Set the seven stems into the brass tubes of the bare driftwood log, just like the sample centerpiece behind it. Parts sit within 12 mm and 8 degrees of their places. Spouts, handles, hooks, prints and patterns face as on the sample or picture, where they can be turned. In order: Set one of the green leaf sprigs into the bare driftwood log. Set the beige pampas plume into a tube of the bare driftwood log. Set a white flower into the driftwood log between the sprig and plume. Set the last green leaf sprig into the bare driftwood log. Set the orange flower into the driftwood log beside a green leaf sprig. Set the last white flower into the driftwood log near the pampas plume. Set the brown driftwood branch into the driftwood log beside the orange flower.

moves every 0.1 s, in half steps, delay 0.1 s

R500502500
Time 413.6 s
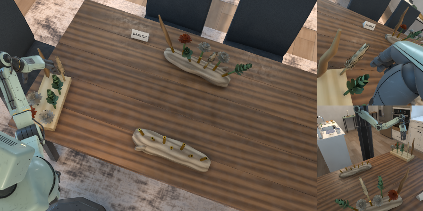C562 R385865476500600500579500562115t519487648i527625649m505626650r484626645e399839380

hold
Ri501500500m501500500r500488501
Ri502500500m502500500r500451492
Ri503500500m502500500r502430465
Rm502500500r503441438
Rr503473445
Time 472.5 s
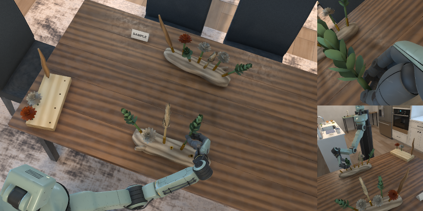C562 R577898413445551566584533544005t519542649i531566650m508567649r487552568e509902336

R496510497
R499506498
hold
R500502500
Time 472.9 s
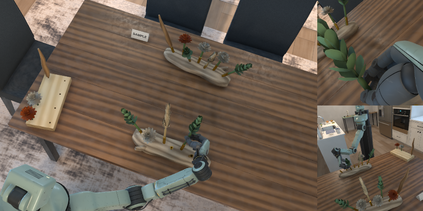C562 R577900412445551566584533544005t519542649i531566650m508567649r487552568e509903335

hold
R499504498
R496516495500498500500
R494526492
R494528492500498500500
R495526494498498501500
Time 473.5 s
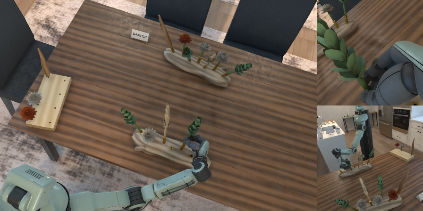C562 R576902411445551566583533544005t519542649i531566650m508567649r487552568e508905335

R496520495
R497512499498498501500t499509497i499498499m499494497
Rt500503499i500499500m500498499
R500502500t500499500i500501500m500501500
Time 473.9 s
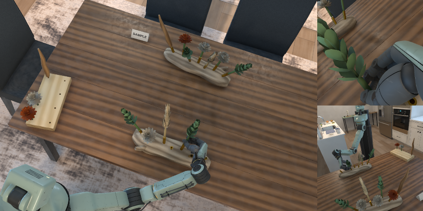C562 R575907410444552564583534545005t519542649i531566650m508567649r487552568e507906334

hold
Ri500501500m500501500
Rt500499500i500501500
Rt500497500i500503500m500503500
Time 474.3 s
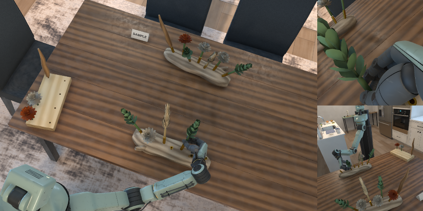C562 R575907410443552564582534545009t520540649i531567650m508569649r487552568e507906334

Rt500493500i500509500m500507500r500499503
Rt500491500i500512500m500510500r500499506
Rt500494500m500508500r500499506
Rt500498500r500499506
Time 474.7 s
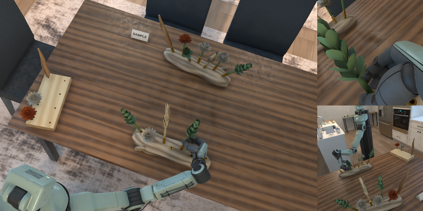C562 R575907410443552564582534545022t520534649i531576650m508575649r487551571e507906334

Rr500498505
Rr500498505
hold
hold
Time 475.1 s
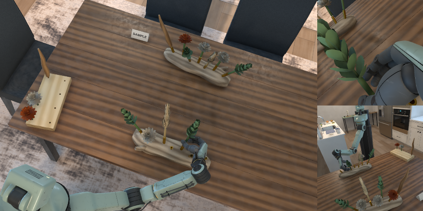C562 R575907410443552564582534545029t520532649i531580650m508580649r487548579e507906334

R514498478m500501501
R527494454
R535490439
R533490440
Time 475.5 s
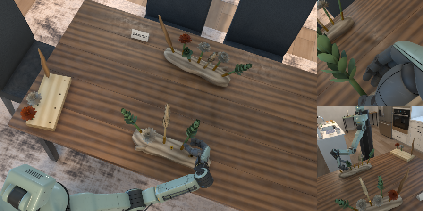C562 R579905403443552564582534545030t520532649i531580650m508581650r487548579e509904332

R519486451
R494480465502498499500
R462466472507498497500
R433456476512498497500
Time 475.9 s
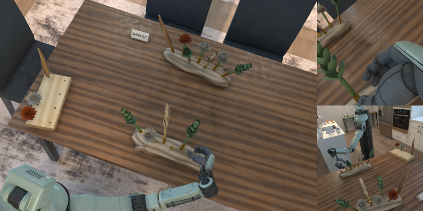C562 R580901393443551565582533546030t520532649i531580650m508581650r487548579e512902326

R413450484514496496500i499500500
R400448490514494496500
R393450498514494498500
R385454504517492499500
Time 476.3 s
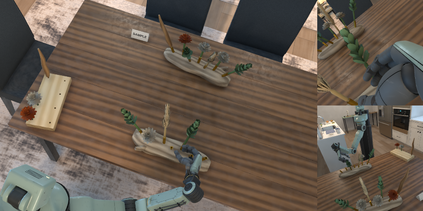C562 R561889390445547569583525550030t520532649i530580650m508581650r487548579e503913323

R379460511519492498500
R376466519521490497500
R378474527521490497500
R378482532521490499500
